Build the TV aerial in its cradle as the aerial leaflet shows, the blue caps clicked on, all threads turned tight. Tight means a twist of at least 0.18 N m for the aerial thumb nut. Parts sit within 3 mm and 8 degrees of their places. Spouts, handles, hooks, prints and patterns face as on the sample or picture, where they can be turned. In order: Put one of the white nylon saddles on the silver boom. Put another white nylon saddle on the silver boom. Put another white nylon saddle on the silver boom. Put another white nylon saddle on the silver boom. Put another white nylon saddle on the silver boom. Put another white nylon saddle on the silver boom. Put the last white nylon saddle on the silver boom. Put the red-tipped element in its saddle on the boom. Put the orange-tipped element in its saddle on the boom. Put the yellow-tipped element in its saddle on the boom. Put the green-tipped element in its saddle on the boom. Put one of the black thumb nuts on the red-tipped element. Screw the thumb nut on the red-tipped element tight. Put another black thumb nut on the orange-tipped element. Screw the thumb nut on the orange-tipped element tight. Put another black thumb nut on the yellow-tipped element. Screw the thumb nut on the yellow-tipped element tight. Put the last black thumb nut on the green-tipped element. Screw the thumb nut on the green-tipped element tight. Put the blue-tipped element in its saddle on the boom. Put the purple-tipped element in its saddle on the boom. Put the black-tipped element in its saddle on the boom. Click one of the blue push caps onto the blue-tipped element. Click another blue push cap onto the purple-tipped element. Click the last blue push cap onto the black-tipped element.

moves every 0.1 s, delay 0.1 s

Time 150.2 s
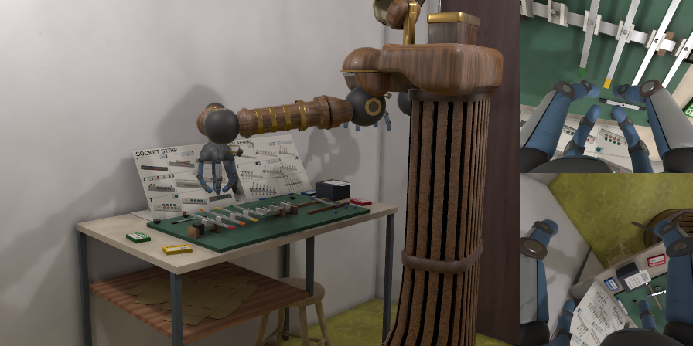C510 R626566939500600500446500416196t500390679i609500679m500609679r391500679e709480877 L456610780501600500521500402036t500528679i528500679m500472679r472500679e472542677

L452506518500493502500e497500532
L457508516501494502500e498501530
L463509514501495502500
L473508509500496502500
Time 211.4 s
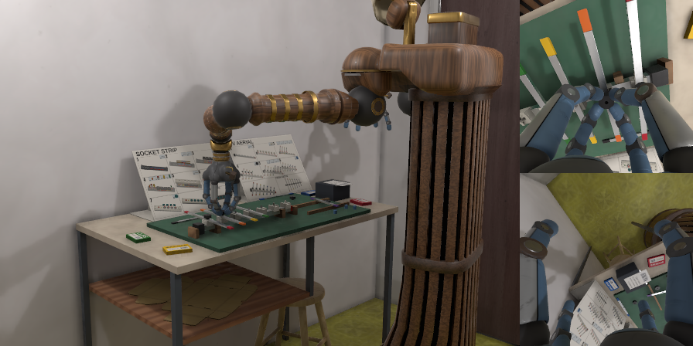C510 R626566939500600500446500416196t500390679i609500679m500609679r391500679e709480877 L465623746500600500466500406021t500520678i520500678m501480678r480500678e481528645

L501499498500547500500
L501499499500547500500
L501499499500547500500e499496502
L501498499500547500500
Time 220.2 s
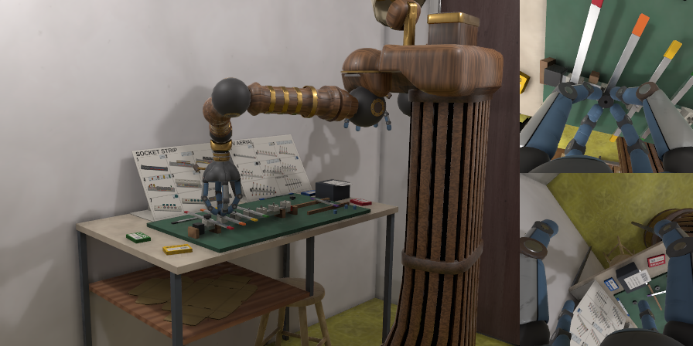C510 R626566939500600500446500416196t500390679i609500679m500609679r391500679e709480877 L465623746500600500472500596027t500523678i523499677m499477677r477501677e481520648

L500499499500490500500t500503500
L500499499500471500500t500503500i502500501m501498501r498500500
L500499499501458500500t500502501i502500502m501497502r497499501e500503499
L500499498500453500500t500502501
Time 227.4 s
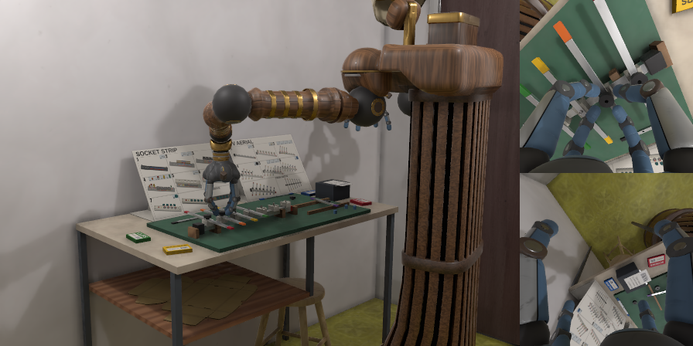C510 R626566939500600500446500416196t500390679i609500679m500609679r391500679e709480877 L465623746500600500447500415038t500529678i528500678m500472679r472500679e481524646

L500500499500453500500e499505502
L500499499500453500500
L501500499500454500500e500506499
L501500498500454500500
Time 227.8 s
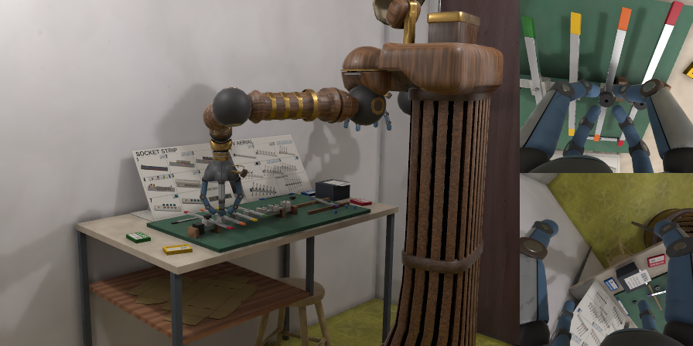C510 R626566939500600500446500416196t500390679i609500679m500609679r391500679e709479877 L465623746500600500517500401038t500529678i528500678m500472679r472500679e481526646

L500499498500453500500e500505500
L500499499500453500500
L500500499501453500500e500507501
L500501499501453500500
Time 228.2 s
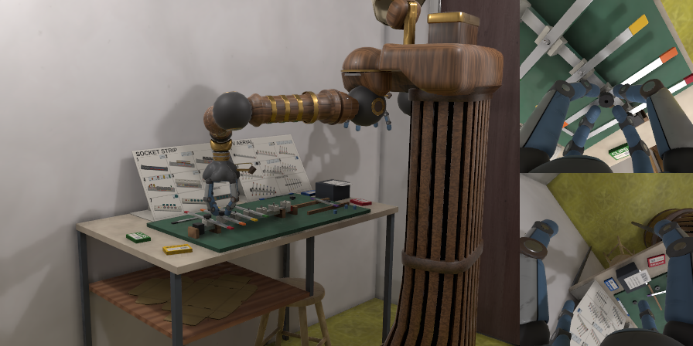C510 R626566939500600500446500416196t500390679i609500679m500609679r391500679e709480877 L465623746500600500578500437038t500529678i528500678m500472679r472500679e481529645

L501501499500453500500t500496500i496500500m500504500r505500500e500509500
L501501499500453500500t500490500i490500500m500510500r510500500e500508500
L501501499500462500500t500489500i489500500m500511500r512500500
L500500498500497500500t500494500i494500500m500506500r505500500e499499502
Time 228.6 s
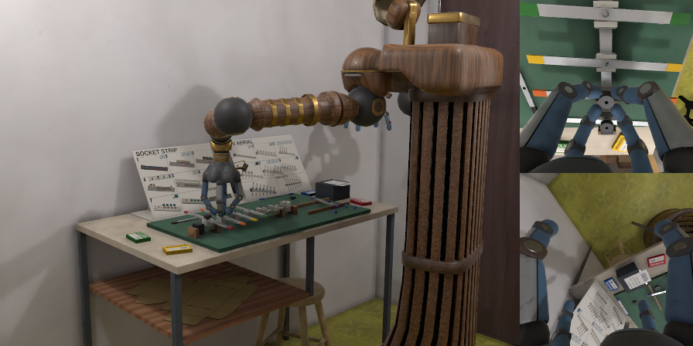C510 R626566939500600500446500416196t500390679i609500679m500609679r391500679e709480877 L465623746500600500600500503026t500522679i523500679m500477679r477500679e482532645

L500500499500532500500t500498498i495500497m500506496r507500496e499495501
L500500499500546500500t500492494i487500491m500513491r514500491
L500501499500548500500t500488492i481500488m500519488r520500487e498492503
L501499499500548500500i482500489
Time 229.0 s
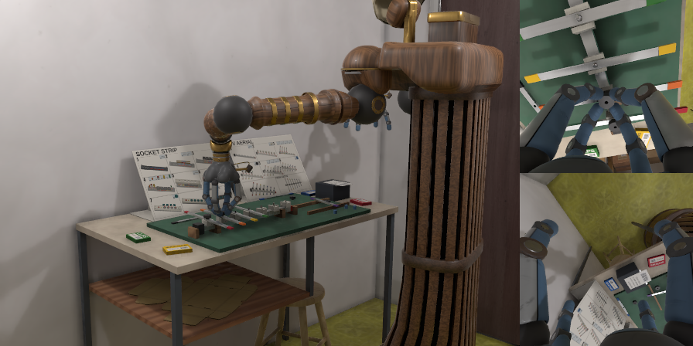C510 R626566940500600500446500416196t500390679i609500679m500609679r391500679e709479877 L465624746500600500595500469022t500521678i521500678m500479678r479500679e482532645

L501498499500547500500i483499490m499517490r518500489e498492502
L500499499501547500500
L500498499500547500500e498495503
L501498498500547500500r518500490
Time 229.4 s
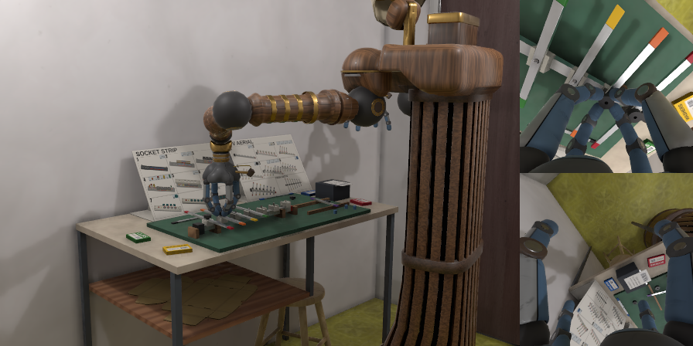C510 R626566939500600500446500416196t500390679i609500679m500609679r391500679e709480877 L465624746500600500542500409021t500520678i520500678m500480678r480500678e481528645

Re498500502 L500499499500547500500e499492503
L500499499500547500500
L500498499500547500500
L501498499500547500500e499495502
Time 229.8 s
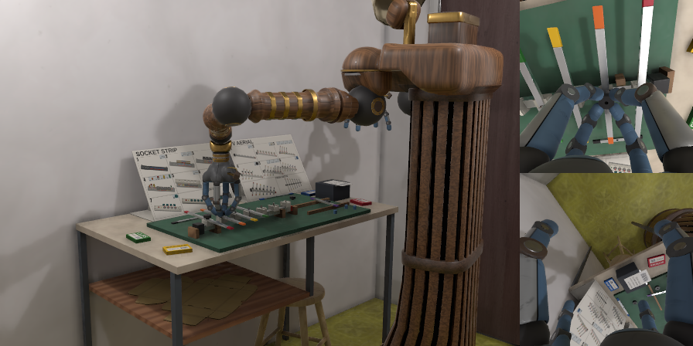C510 R626566939500600500446500416196t500390679i609500679m500609679r391500679e709480877 L465624746500600500480500402021t500520678i520500678m500480678r480500678e481526646

L501498499500547501500e499493502
L501498499500547500500e499493502
L501498499500547500500
L501499499500547500500e499495501
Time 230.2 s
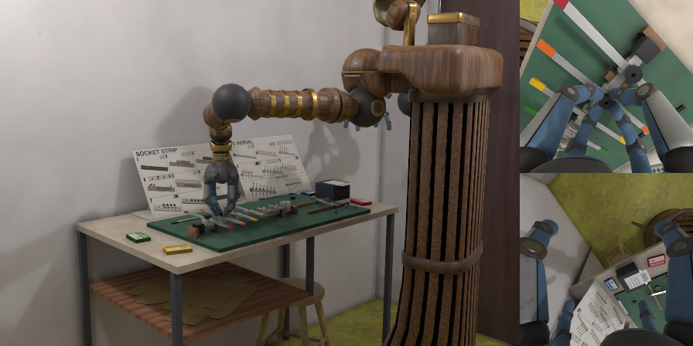C510 R626566939500600500446500416196t500390679i609500679m500609679r391500679e709480877 L465624746500600500415500447021t500520678i520500678m500480678r480500678e481523647

L500498499500547500500
L500499499500547500500e499496502
L501499499500547500500
L501498499500547500500e499496502
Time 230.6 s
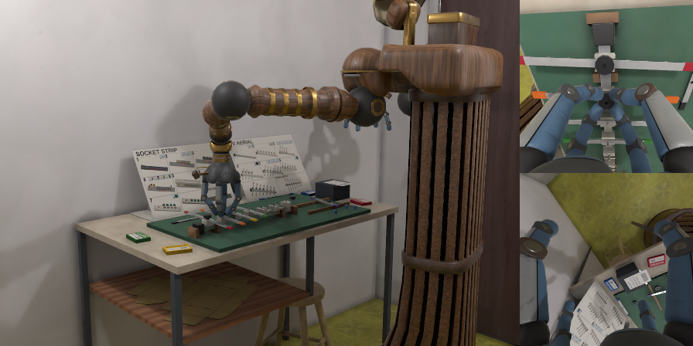C510 R626566939500600500446500416196t500390679i609500679m500609679r391500679e709480877 L465624746500600500401500517021t500520678i520500678m500480678r480500678e480522647

L500498499501547500500
L500498498501547500500t500492496i488500494m499512494r513500493e500496501
L501498498500547500500t500498499i496500498m500504498r504500498
L501498499500546500500t500501500i501500500m500499500r499500500e499496502
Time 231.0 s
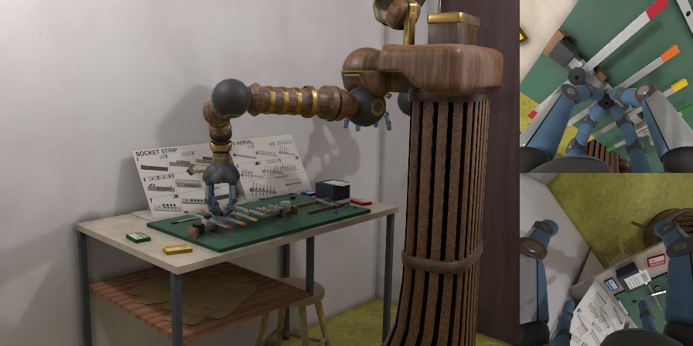C510 R626566939500600500446500416196t500390679i609500679m500609679r391500679e709480877 L465624746500600500437500578021t500520678i520500678m500480678r480500678e481520647

L500498499500531500500t500501500i501500500m500499500r499500500
L500498499500512500500t500502499i501500499m500499499r499500499
Lt500502499i502500499m501498499r498500499
Lt500505500i505500500m501496500r495500500
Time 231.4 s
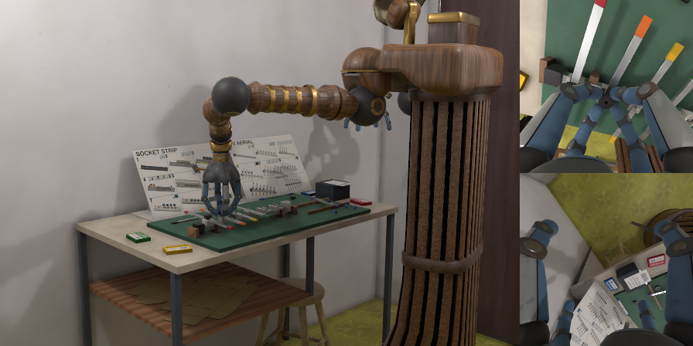C510 R626566939500600500446500416196t500390679i609500679m500609679r391500679e709480877 L465623746500600500470500595026t500523678i523500678m500477678r477501678e480519648

Li506500501m500495501r495499501
L500500498500487500500t500504501i504500501m500496501r496499501
L500499498500468500500t500502501i502500501e500502499
L501498499500456500500
